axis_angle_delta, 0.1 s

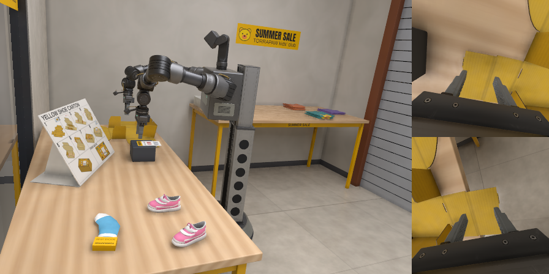R 618 -335 70, 1 20 -98, 22 -95 -20, 60. L 503 169 66, 8 -8 -99, 23 -97 9, 60. Base. Camera 420 1877 550, -16 -95 -27, -99 14 9

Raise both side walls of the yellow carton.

right position: -0.9 -2.4 -3.1; rotation: 0.43 0.90 0.00 1.8
left position: -1.8 1.8 -2.8; rotation: -0.68 0.69 -0.24 2.1
